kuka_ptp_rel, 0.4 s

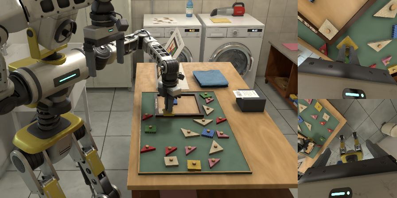R joints 150 14 -108 82 -33 99 -117, 340 -33 438, 0 0 -100, 0 -100 0, 110. L joints 56 91 -65 124 -94 82 -78, 313 379 84, 0 0 -100, 93 -37 0, 12. Torso joints 398. Base. Camera 876 -600 743, -50 72 -48, 83 56 -1

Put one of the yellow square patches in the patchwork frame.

R: PTP_REL {A1 -0.03, A2 0.02, A3 -0.02, A4 0.13, A5 -0.02, A6 -0.12, A7 0.04}
L: PTP_REL {A1 -1.50, A2 12.08, A3 -4.31, A4 -7.50, A5 5.40, A6 -7.94, A7 -18.80}
L: GRIP(0.4)
